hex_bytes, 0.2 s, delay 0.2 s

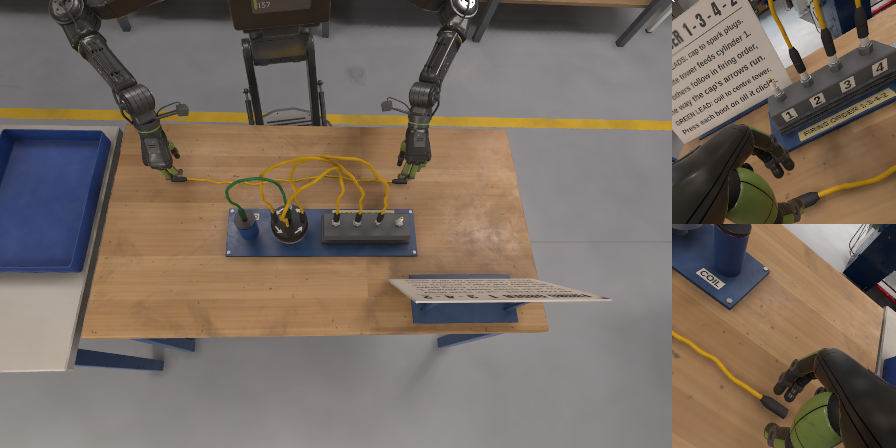R -407 1028 590, 7 96 26, 7 25 -97, 30, tips 15 24 125, 24 69 125, 6 70 126, -10 40 66, -21 39 60. L 257 1031 595, -13 98 -11, -12 10 99, 30, tips 15 -25 125, 24 -70 125, 6 -69 125, -10 -40 66, -22 -39 60. Base. Camera 1111, 5 93 37, 100 -6 0

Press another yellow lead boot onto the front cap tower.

7E47FB8746E27B9824AFC8008008008008008008008008008008008008008008007F580F84A79677186BB11800800800800800800800800800800800800800800800800800800
